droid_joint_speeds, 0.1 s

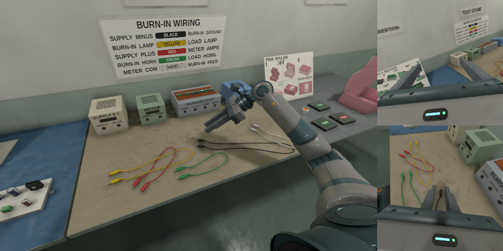R joints 30 53 -10 112 -87 85 -29, 573 -301 102, 28 65 -70, 90 -43 -4, 29. L joints 6 42 65 127 -83 84 -19, 442 519 327, 91 -40 -7, -41 -90 -11, 128. Torso joints 628. Base. Head -22 40. Camera 132 -31 542, 71 -28 -65, -37 -93 0

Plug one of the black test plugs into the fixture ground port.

[-0.10, -0.02, -0.01, -0.04, -0.05, -0.07, -0.09, 0.77, 0.00, 0.00, 0.00, 0.00, 0.00, 0.00, 0.00, 0.00, 0.000, 0.000, 0.000, 0.00, 0.00, 0.00]
